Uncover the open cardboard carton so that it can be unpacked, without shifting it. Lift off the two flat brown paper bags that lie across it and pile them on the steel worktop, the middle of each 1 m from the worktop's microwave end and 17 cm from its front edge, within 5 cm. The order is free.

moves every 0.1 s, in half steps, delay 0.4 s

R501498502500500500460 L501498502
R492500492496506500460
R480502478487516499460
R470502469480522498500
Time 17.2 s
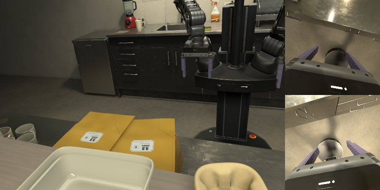C526 R550613509500600500408500538110e551527592 L629608445500600500408500538110e663533522

R466502464476526499500
R462502461474526500460
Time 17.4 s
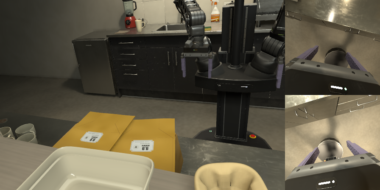C526 R550613508500600500408500539110e551527592 L630608445500600500408500538110e663533522

R459502459474526500460
R456504457473526498460
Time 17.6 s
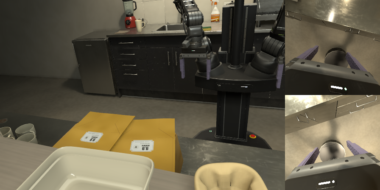C526 R546613504501600492412504547101e550527593 L629608445500600500408500538110e663533522

R452504457471526499466
R450504458472526501500
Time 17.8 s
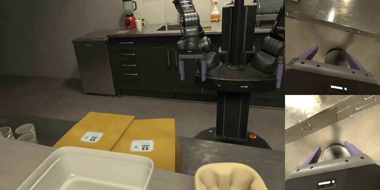C526 R543614501500599485416508554088e550527593 L629608445500600500408500538110e663533522

R448502459472526501500
R446502458470524501500
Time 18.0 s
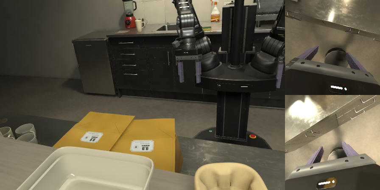C526 R538614496498597476422514561070e550528594 L629608445500600500408500538110e663533522

R444504458470524500500
R442504459470524500500
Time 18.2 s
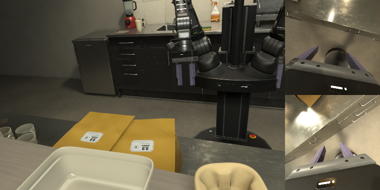C526 R533615491496594466428521567052e549528595 L629608445500600500408500538110e663533522

R440502460470524500500
R439502463470522500500
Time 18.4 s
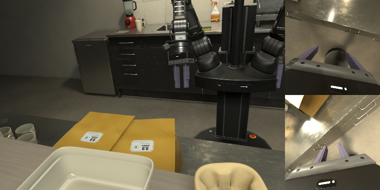C526 R527615486492590457435528571040e549528595 L629608445500600500408500538110e663533522

R437502463470522500500
R438502465467520499500
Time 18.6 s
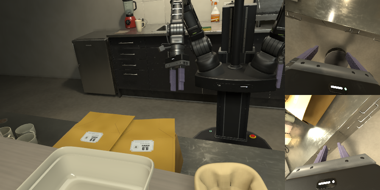C526 R520616482488585448442536573040e548528594 L629608445500600500408500538110e663533522

R438500465467518499500
R435498469466518497500
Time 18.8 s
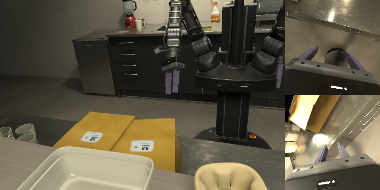C526 R514616477483579441448544573040e547529593 L629608445500600500408500538110e663533522

R434498471466518497500
R433498474468516496500
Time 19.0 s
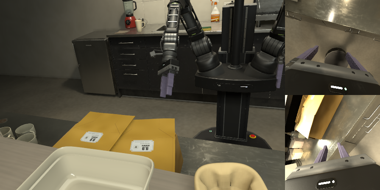C526 R507617473479572434455553572040e546529590 L629608445500600500408500538110e663533522

R435496475467514494500
R434496477466512492500
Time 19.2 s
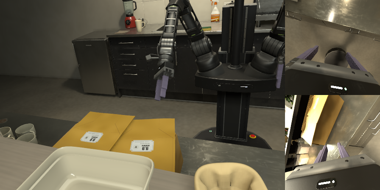C526 R500617469475563427460562568040e545530588 L629608445500600500408500538110e663533522

R435496479466510492500
R435494479466510490500
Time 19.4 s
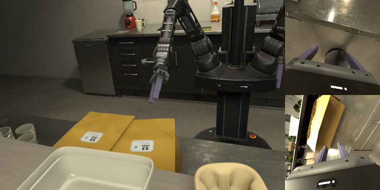C526 R492617466470555422466570562040e542532584 L629608445500600500408500538110e663533522

R437492479465508489500
R440494480465506489500
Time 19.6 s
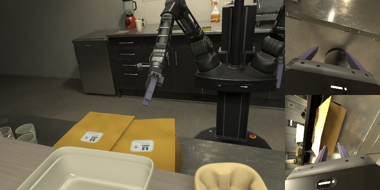C526 R483617462467543416472580552040e536537580 L629608445500600500408500538110e663533522

R442494481466506486500
R443492478468506485500
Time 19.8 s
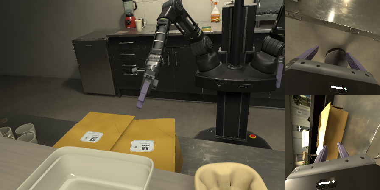C526 R476617460466534412477587543040e532541578 L629608445500600500408500538110e663533522

R445492473468506485500
R452494468468504485500
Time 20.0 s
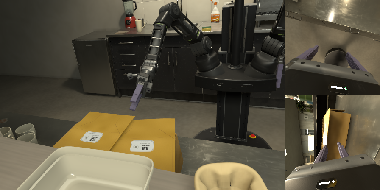C526 R471616458465526410481592534040e529543576 L629608445500600500408500538110e663533522

R456494462472504484500
R465494452480504489500
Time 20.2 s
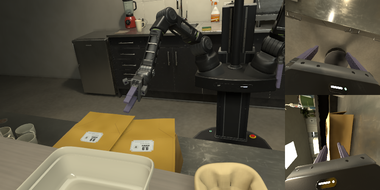C526 R463616455464515408488597520040e523551573 L629608445500600500408500538110e664533522

R473496444491502495500
R481496445
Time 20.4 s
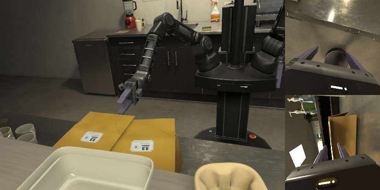C526 R458615452463508407493599511040e521555571 L629608445500600500408500538110e664533522

R483496455
R490498470
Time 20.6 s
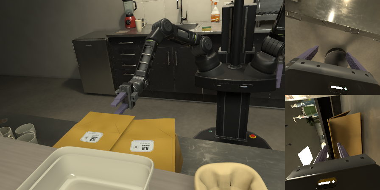C526 R453615447462501407499600502040e517561568 L629608445500600500408500538110e664533522

hold
R504496498
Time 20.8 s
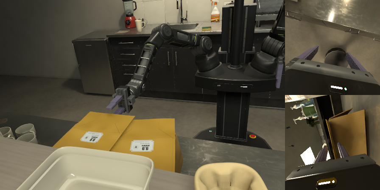C526 R450615441462500407500600500040e516567564 L629608445500600500408500538110e664533522

hold
hold
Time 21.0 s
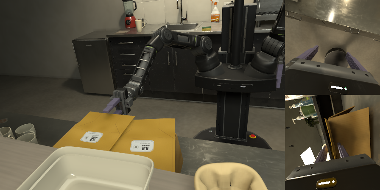C526 R448615436462500407500600500040e516572561 L629608445500600500408500538110e664533522

hold
hold
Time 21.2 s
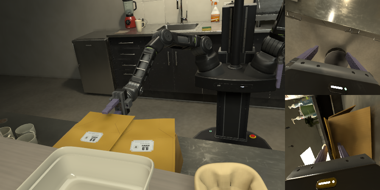C526 R448615435462500407500600500040e516573559 L629608445500600500408500538110e664533522

R503496501
hold
R503496501
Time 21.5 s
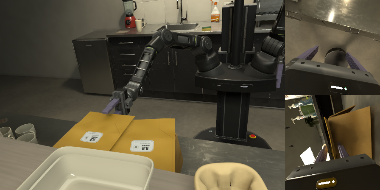C526 R448615435462500407500600500040e516573559 L629608445500600500408500538110e664533522

R503496501
hold
R503496501500500500460
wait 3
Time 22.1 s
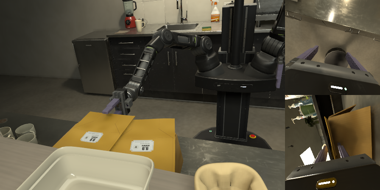C526 R448615435462500407500600500040e516573559 L629608445500600500408500538110e664533522

hold
hold
hold
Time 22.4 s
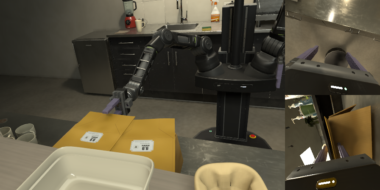C526 R448614435462500407500600500040e516573559 L629608445500600500408500538110e664533522

hold
hold
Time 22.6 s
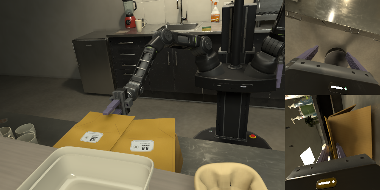C526 R448614435462500407500600500020e516573559 L629608445500600500408500538110e664533522

hold
R503492503498500501500
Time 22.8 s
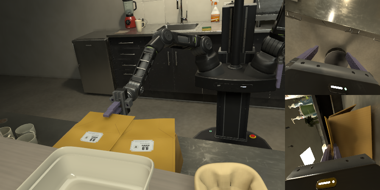C526 R448614435462500407500600500006e516573559 L629608445500600500408500538110e664533522

R505468507494500502500
R505440511491500504500
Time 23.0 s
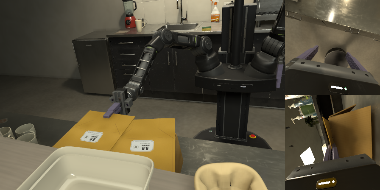C526 R448614435462500407500600500002e516573559 L629608445500600500408500538110e664533522

R509418516490500506500e512462512
R511408517488500507500
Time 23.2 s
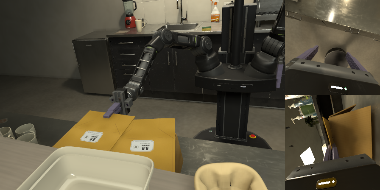C526 R449614435462500407500600500002e516572559 L629608445500600500408500538110e664533522

R516404517487500505500
R524406516487500505500
